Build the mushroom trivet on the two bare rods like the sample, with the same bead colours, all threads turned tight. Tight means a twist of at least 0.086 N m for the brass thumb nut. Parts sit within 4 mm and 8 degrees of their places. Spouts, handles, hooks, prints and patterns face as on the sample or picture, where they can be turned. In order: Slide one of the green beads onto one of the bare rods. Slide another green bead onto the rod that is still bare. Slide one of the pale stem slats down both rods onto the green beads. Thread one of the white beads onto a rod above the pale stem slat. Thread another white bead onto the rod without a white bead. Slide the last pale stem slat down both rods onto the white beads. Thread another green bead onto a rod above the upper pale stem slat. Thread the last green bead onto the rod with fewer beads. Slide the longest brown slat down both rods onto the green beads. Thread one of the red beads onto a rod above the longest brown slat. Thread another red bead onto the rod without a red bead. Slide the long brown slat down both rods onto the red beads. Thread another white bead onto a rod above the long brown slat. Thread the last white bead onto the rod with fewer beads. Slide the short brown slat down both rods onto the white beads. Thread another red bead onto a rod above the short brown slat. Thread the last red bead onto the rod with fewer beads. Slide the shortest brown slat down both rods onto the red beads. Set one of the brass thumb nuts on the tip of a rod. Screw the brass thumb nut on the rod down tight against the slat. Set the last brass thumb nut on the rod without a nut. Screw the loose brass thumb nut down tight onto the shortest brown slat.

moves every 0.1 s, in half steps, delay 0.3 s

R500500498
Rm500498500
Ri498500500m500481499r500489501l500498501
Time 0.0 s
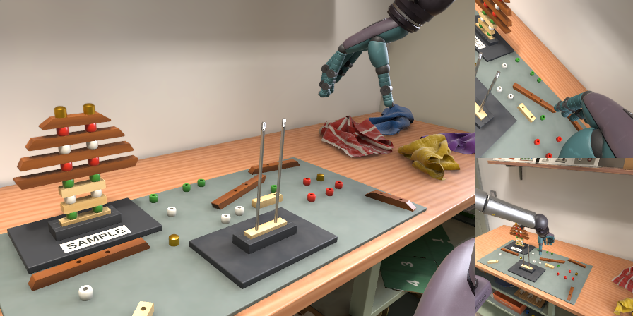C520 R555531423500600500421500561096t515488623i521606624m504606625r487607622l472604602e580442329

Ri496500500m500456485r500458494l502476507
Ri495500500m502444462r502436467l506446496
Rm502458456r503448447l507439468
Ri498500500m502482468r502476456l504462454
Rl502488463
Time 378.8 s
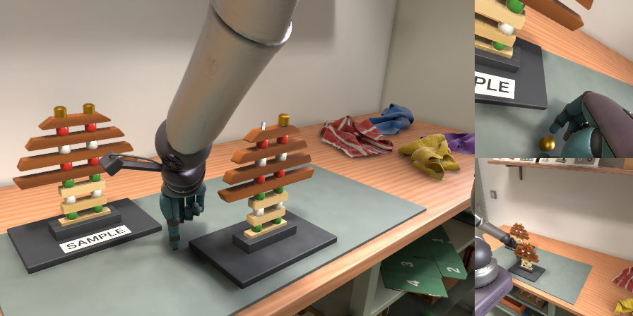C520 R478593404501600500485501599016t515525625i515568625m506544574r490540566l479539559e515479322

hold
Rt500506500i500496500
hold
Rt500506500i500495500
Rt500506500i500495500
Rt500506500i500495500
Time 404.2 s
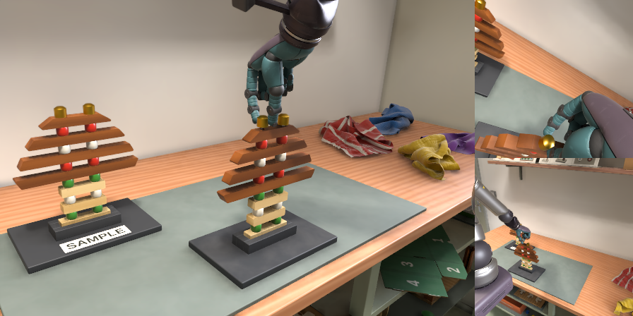C520 R514537402500600499459501591001t507536624i523559625m507545571r490541563l478541557e558419328

R502498498t503498500i498502500
Rt502496500i499504500
Rt502494500i499506500
Rt499495500i501505500
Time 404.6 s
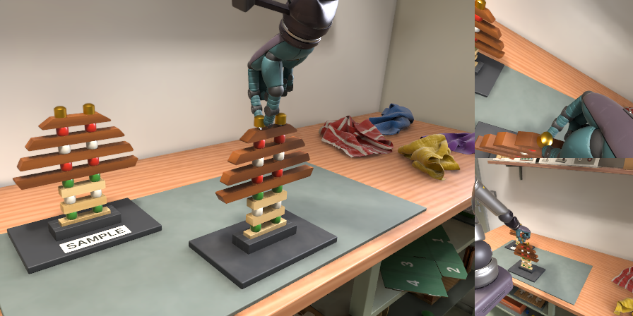C520 R514538402500600499459501591002t515535624i516560625m507545571r490541563l478541557e558419328

Rt493498500i506502500
Rt487503500i511497500
Rt486506500i512494500
Rt492507500i508493500
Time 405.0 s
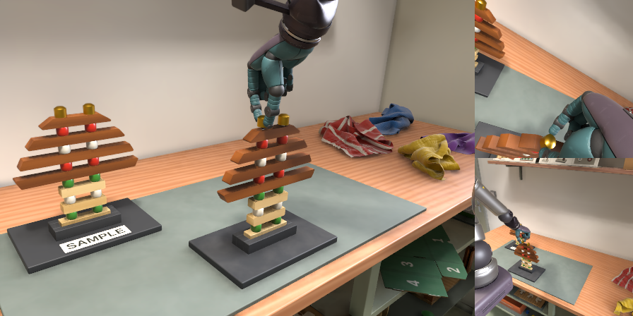C520 R514537401500600499459501591011t517530624i516566625m507545571r490541563l478541557e558419328

Rt499508499i501493499
Rt506509499i496491498
Rt507509499i494491498
Rt507505500i496494499
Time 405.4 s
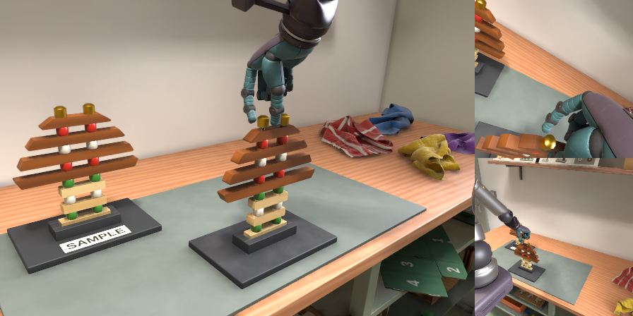C520 R514537402500600499459501591004t502534624i529561625m507545571r490541563l478541557e558419328

Rt508505499i497495498
Ri497496498
Rt509505498i496496497
Rt510505498i495495498
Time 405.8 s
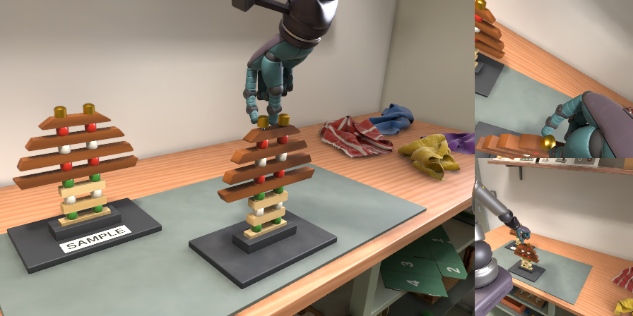C520 R514537402500600499459501591000t504538624i525557625m507545571r490541563l478541557e558419328

Rt510505498i495494498
Rt509506498i495494498
Rt508507498
hold
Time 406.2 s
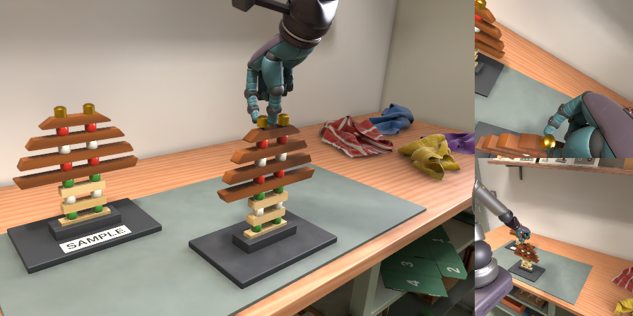C520 R514538402500600499459501591001t508536624i522560625m507545571r490541563l478541557e558419328

Rt503497500i499503500
Rt501495500i498506500
Rt500494500i499506500
Rt495497500i503503500
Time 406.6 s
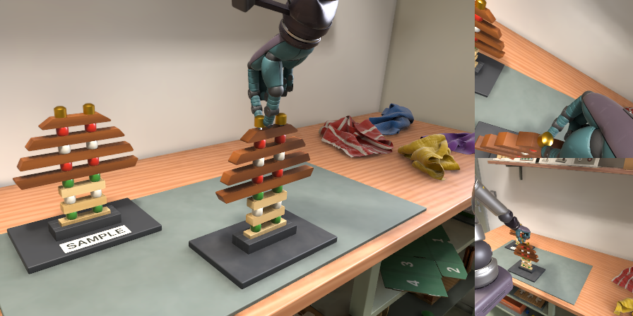C520 R514538402500600499459501591003t516535624i516561625m507545571r490541563l478541557e558419328

Rt489501500i509499500
Rt486505500i513495500
Rt489507500i510493500
Rt496508499i504493499
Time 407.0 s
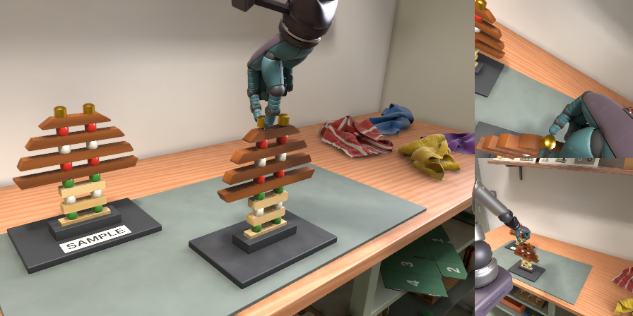C520 R514537401500600499459501591011t515529624i516566625m507545571r490541563l478541557e558419328

Rt504509499i498492499
Rt507509499i495491498
Rt508505500i496494499
Ri496495498
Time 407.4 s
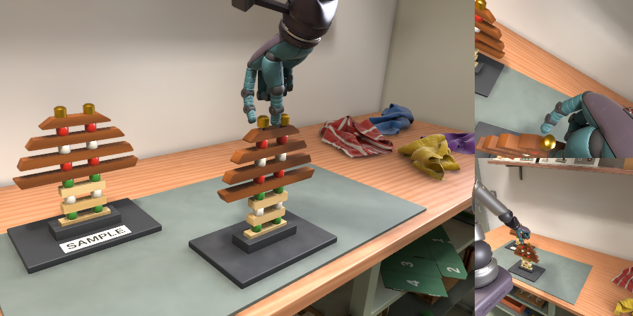C520 R514537402500600499459501591002t501535624i529560625m507545571r490541563l478541557e558419328

Rt508504499
Rt509504499i496496498
Rt509505498i495495498
Rt510505498i495495498
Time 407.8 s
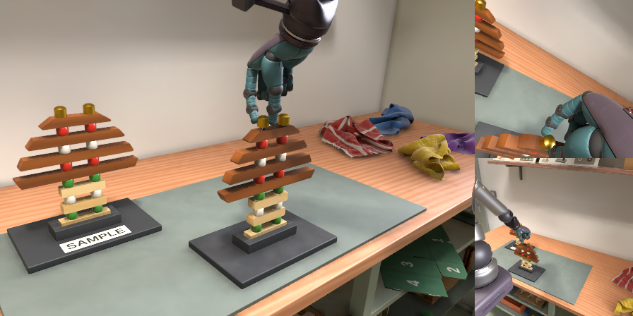C520 R514537402500600499459501591000t504538624i525558625m507545571r490541563l478541557e558419328

Ri495494497
Rt508507497
Rt507508498i498494498
Rt503498500i498502501
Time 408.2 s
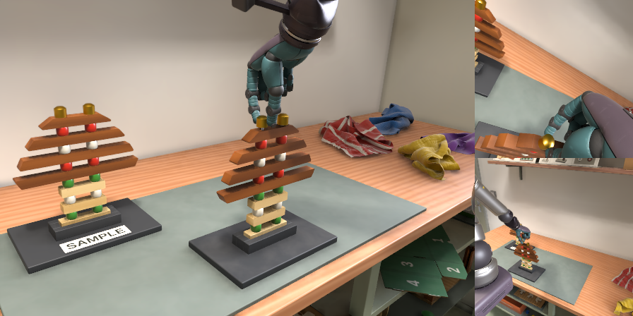C520 R514538402500600499459501591002t510535624i520560625m507545571r490541563l478541557e558419328

Rt502495500i498505501
Rt501494500i499506500
Rt498496500i502504500
Rt492500500i508501500
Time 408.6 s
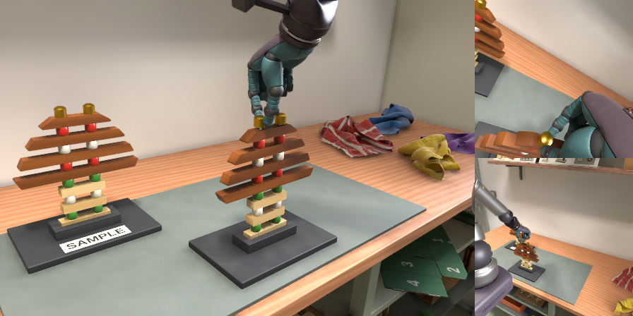C520 R514538402500600499459501591003t516535624i516561625m507545571r490541563l478541557e558419328

R504500501t487504500i512497500
Rt487506500i512494500
Rt493507499i506493499
Rt501508499i500492498
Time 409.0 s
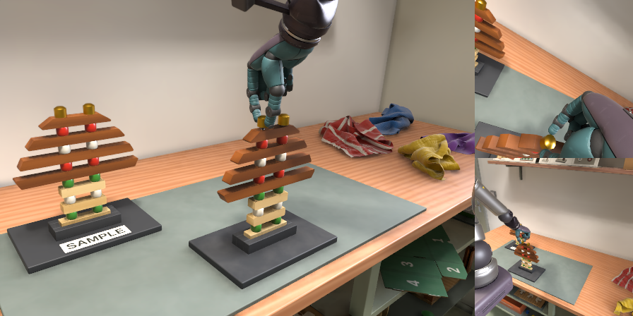C520 R514537401500600499459501591011t513529624i518566625m507545571r490541563l478541557e558419328

Rt506509499i495491498
Rt507509499i495492498
Rt507505500i496495499
Rt507504499
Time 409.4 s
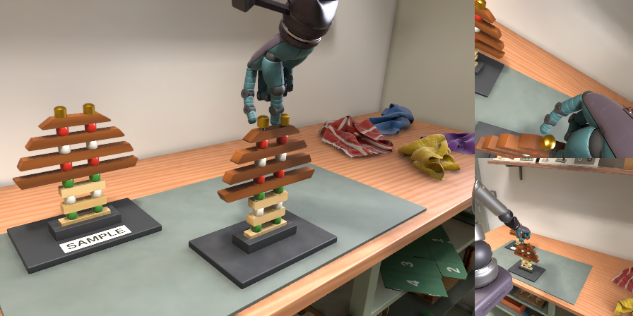C520 R514538402500600499459501591000t502537624i529558625m507545571r490541563l478541557e558419328

Rt508504499i496496498
Rt509504499i495496498
Rt510505498i495495497
Rt510505498i495495498
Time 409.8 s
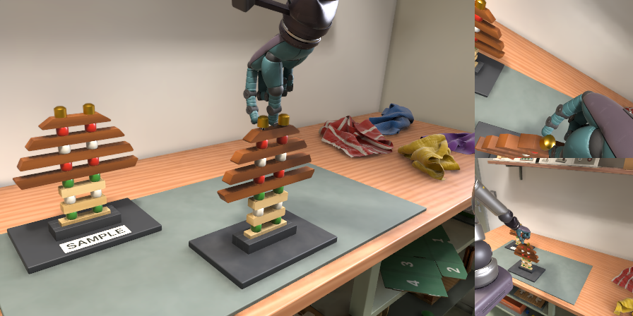C520 R514538402500600499459501591000t505538624i525558625m507545571r490541563l478541557e558419328

Rt509506498i496494498
Rt508507498i497494498
hold
Rt502496500i498504500
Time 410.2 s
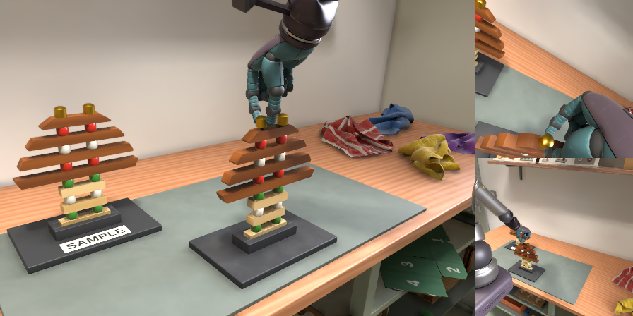C520 R514538402500600499459501591002t511535624i520560625m507545571r490541563l478541557e558419328

Rt501494500i499507500
Rt499494500i500506500
Rt494497500i505503500
Rt488502500i510498500
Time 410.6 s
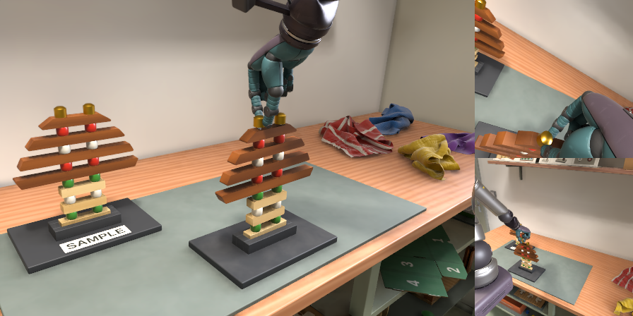C520 R514538402500600499459501591003t516535624i516561625m507545571r490541563l478541557e558419328

Rt486506500i512494500
Rt491507500i509493500
Rt498508499i503493499
Rt505509499i497492498
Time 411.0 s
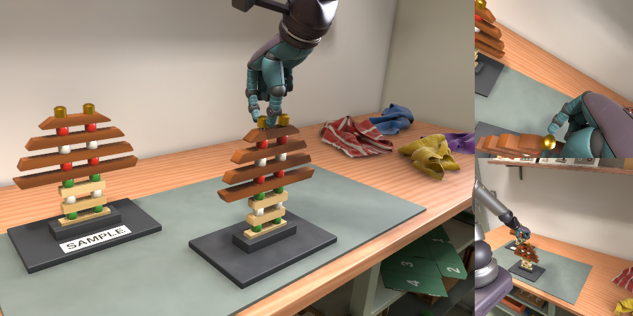C520 R514538402500600499459501591011t511530624i520566625m507545571r490541563l478541557e558419328

Rt507509499i495491498
Rt508505500i496494499
Ri496495499
Rt508504499
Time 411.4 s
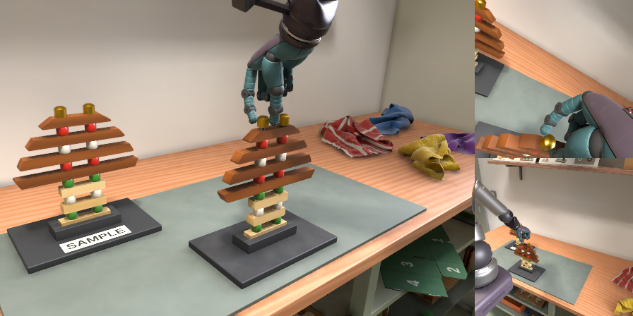C520 R514538402500600499459501591000t503538624i528558624m507545571r490541563l478541557e558419328

Rt508504499i495495498
Rt509504498i495495497
Rt510505498i495495497
Rt510506497i496494497
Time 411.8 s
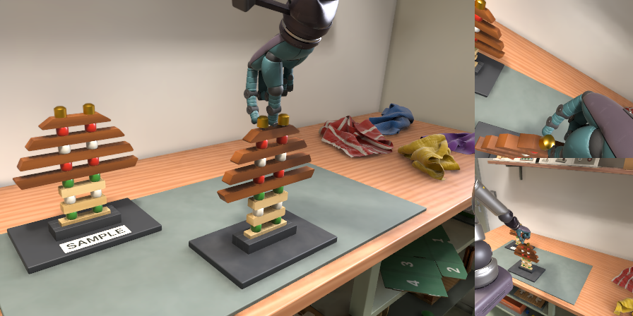C520 R514538402500600499459501591000t505538624i524558625m507545571r490541563l478541557e558419328

Ri497494498
Rt506507498
Rt502498500i498503500
Rt502494500i499506500
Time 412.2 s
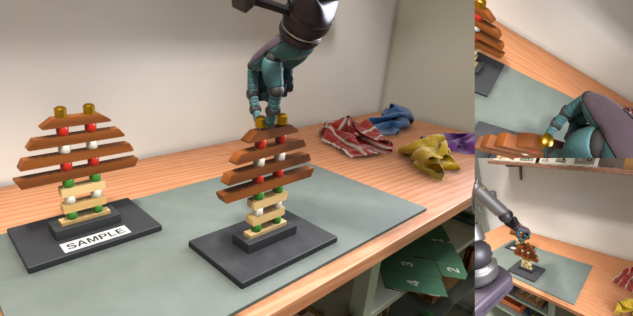C520 R514538402500600499459501591002t512535624i518560625m507545571r490541563l478541557e558419328

Rt501494500i499506500
Rt497496500i503504500
Rt490500500i508500500
Rt486504500i512496500
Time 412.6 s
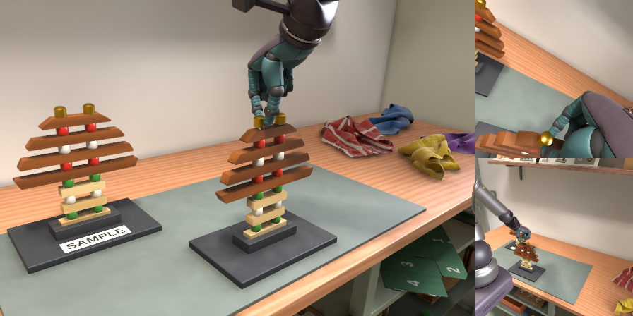C520 R514538402500600499459501591006t516533624i515563625m507545571r490541563l478541557e558419328

Rt488507500i511494500
Rt495508500i505493500
Rt502509500i499492499
Rt507509499i495491498
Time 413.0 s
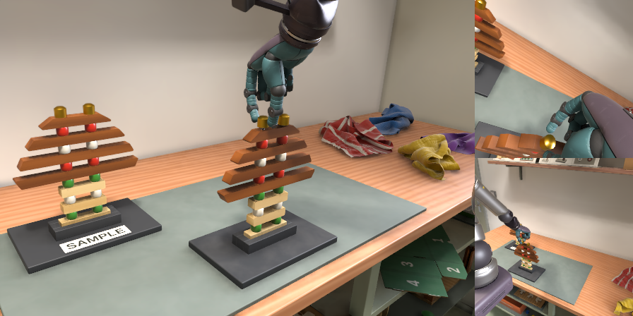C520 R514538402500600499459501591010t507530624i523565625m507545571r490541563l478541557e558419328

Rt508506500
Ri496495499
Rt507504499
Rt508504499i496495498
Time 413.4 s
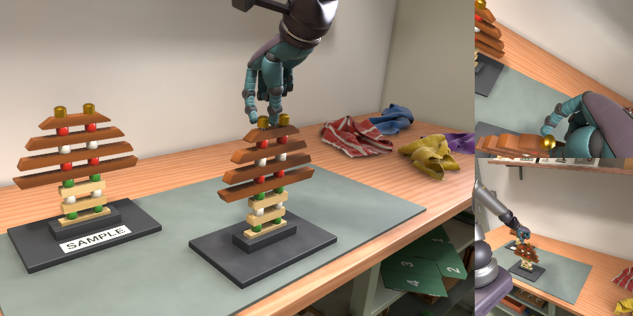C520 R514538402500600499459501591000t504539624i527557624m507545571r490541563l478541557e558419328

Rt509504498i495495497
Rt510505498i495495497
Rt510506498i495495498
Rt509507498i496494498
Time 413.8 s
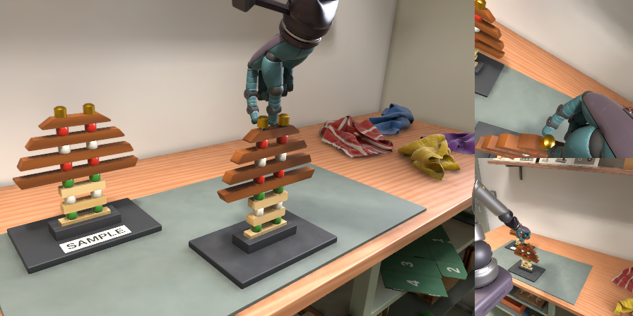C520 R514538402500600499459501591000t506537624i524558625m507545571r490541563l478541557e558419328

hold
Rt503498500i498502500
Rt502495499i499504500
Rt501494499i499506500
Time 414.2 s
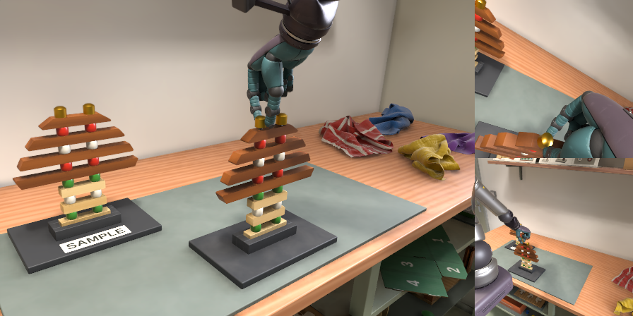C520 R514538402500600499459501591002t513535624i517561625m507545571r490541563l478541557e558419328

Rt499495500i501504500
Rt493499500i506502500
Rt487503500i511498500
Rt486506500i512494500
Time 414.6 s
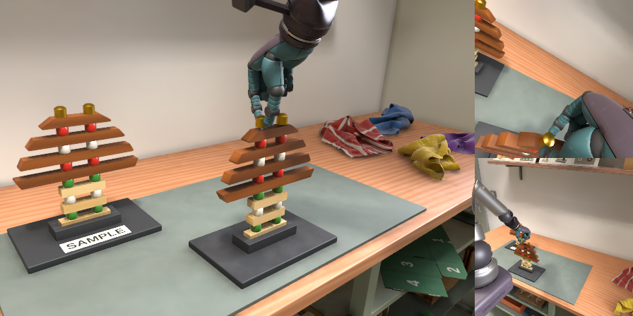C520 R514538402500600499459501591008t516531624i515564625m507545571r490541563l478541557e558419328

Rt492507500i508493500
Rt499508500i501492499
Rt506509499i496491498
Rt508509499i495491498
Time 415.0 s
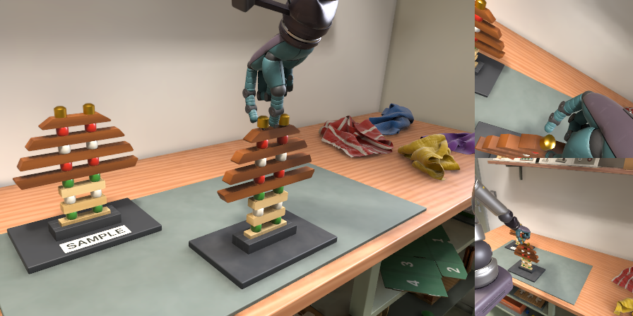C520 R514538402500600499459501591008t505532624i526564625m507545571r490541563l478541557e558419328

Rt507505500i496495499
Rt507504499
Rt508504499i496496498
Rt509504498i496495497
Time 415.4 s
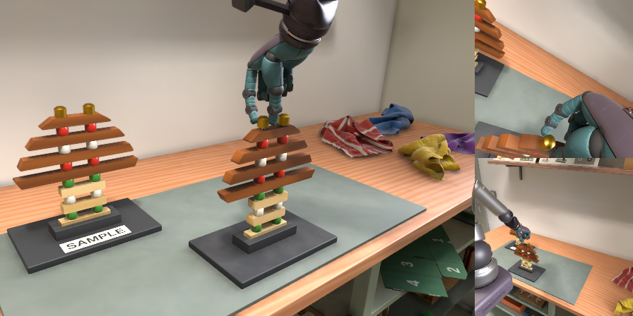C520 R514538402500600499459501591000t504539624i526557625m507545571r490541563l478541557e558419328

Rt509505498i495495497
Rt510505498i495495497
Rt509506498i495494498
Rt508507498
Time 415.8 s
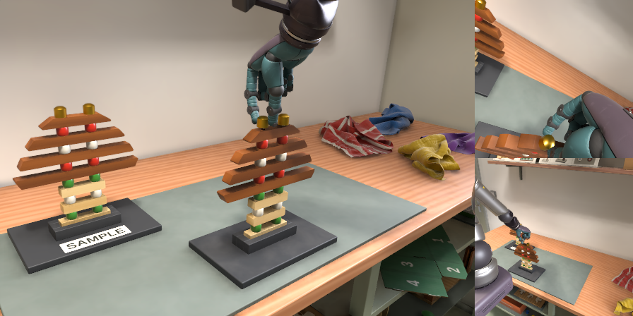C520 R514538402500600499459501591000t506537624i523559625m507545571r490541563l478541557e558419328

Rt506507498
Rt503497500i499503500
Rt502494500i499506500
Rt500494500i499506500
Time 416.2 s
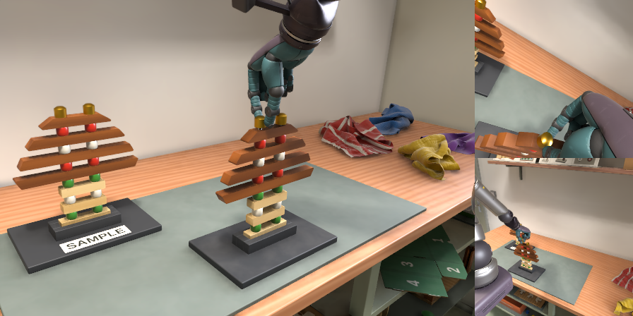C520 R514538402500600499459501591002t514535624i516560625m507545571r490541563l478541557e558419328

Rt495497500i504504500
Rt489501500i509500500
Rt486505500i513496500
Rt489507500i510493500
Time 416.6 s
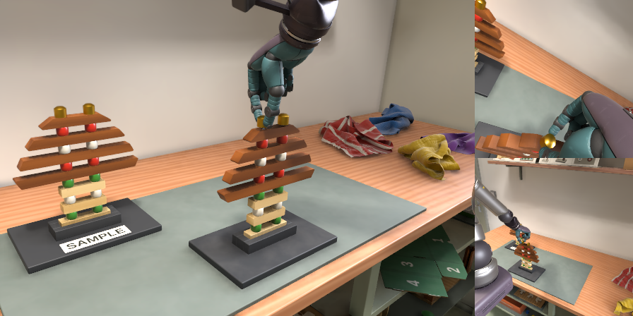C520 R514538402500600499459501591010t517530624i515565625m507545571r490541563l478541557e558419328

Rt496508500i504493500
Rt503509499i497491499
Rt507509499i495491498
R502500500t508505499i496494498
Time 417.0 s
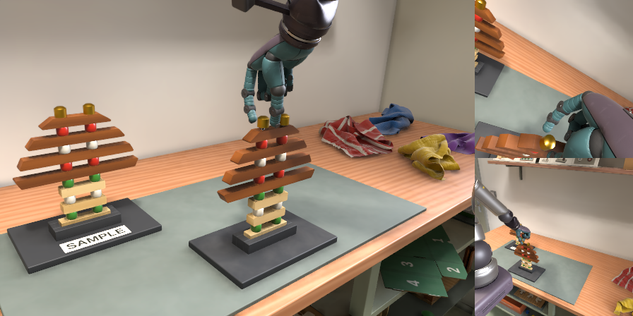C520 R514538402500600499459501591006t503533624i528563625m507545571r490541563l478541557e558419328

hold
Rt507504499i496495498
Rt508504499i495496498
Rt509504499i495496498
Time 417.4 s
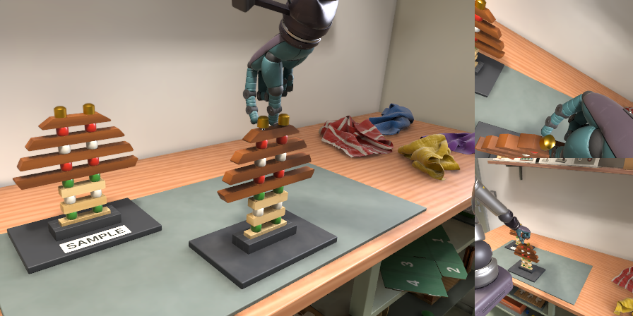C520 R514538402500600499459501591000t504539624i526557625m507545571r490541563l478541557e558419328

Rt510505498i495495498
Rt510506498i496494498
Rt508507498i496494498
Rt507507498
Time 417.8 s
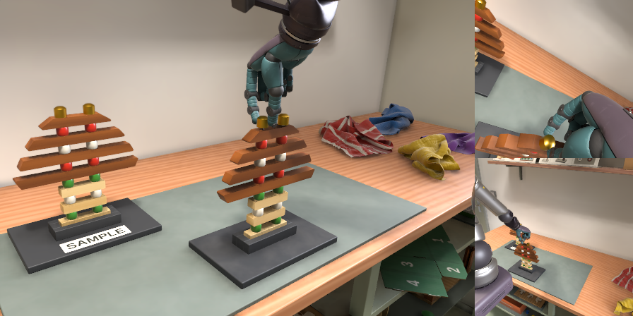C520 R514538402500600499459501591001t507536624i522559625m507545571r490541563l478541557e557419328

Rt503498500i498502500
Rt502495500i499505500
Rt501494500i499507500
Rt498496500i502505500
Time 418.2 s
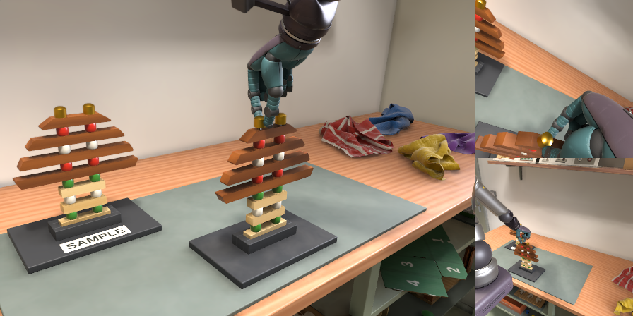C520 R514538402500600499459501591002t515535624i516560625m507545571r490541563l478541557e557419328

Rt492500500i508501500
Rt487504500i512496500
Rt487506500i512494500
Rt493507500i506493500
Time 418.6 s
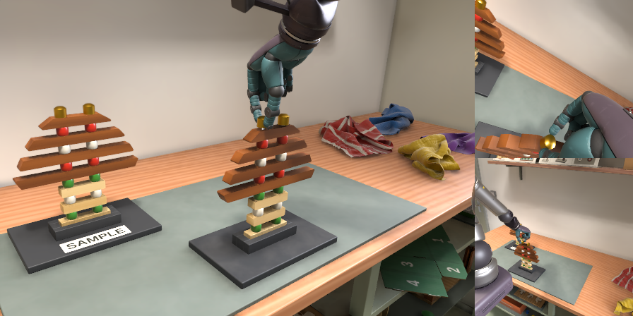C520 R514538402500600499459501591011t516529624i515566625m507545571r490541563l478541557e557419328

Rt501508499i500492499
Rt506510499i495491498
Rt507509499i495492498
Rt507505500i496495499
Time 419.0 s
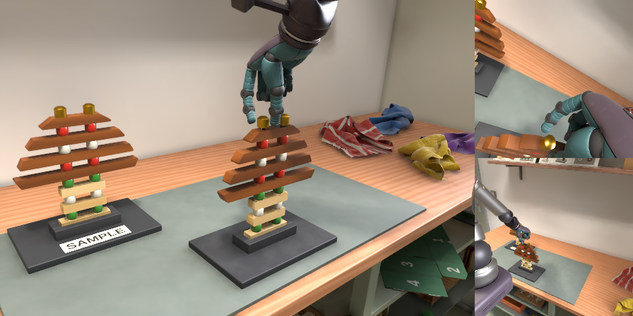C520 R514538402500600499459501591004t502534625i529561625m507545571r490541563l478541557e557419328

Rt508504499
Rt508504499i496496498
Rt509504498i495495497
Rt509504498i495495497
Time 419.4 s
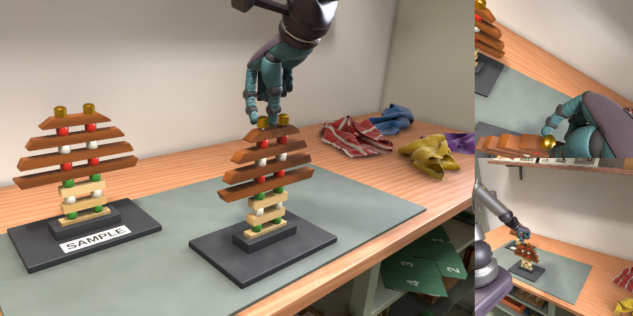C520 R514538402500600499459501591000t504539624i526557625m507545571r490541563l478541557e557419328

Rt509505498i495495498
Rt509506498i496494498
Ri497494498
Rt506507498
